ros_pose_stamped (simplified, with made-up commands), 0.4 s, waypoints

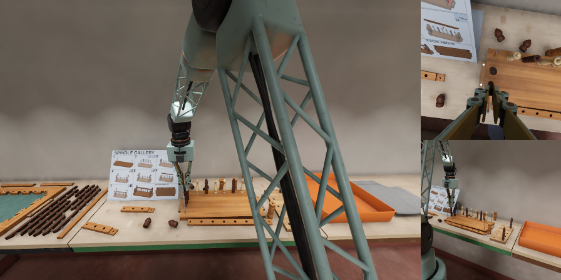R 683 83 1005, -1 -1 -100, -33 -94 1, 8. Base. Head -21 20. Camera 67 177 1482, 88 -34 -34, -36 -93 0
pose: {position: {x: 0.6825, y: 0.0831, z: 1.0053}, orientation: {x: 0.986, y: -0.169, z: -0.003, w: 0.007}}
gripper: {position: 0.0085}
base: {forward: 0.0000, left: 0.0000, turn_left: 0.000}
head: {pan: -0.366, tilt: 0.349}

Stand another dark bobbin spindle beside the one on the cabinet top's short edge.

pose: {position: {x: 0.6823, y: 0.0830, z: 1.0015}, orientation: {x: 0.985, y: -0.170, z: -0.001, w: 0.002}}
gripper: {position: 0.0000}
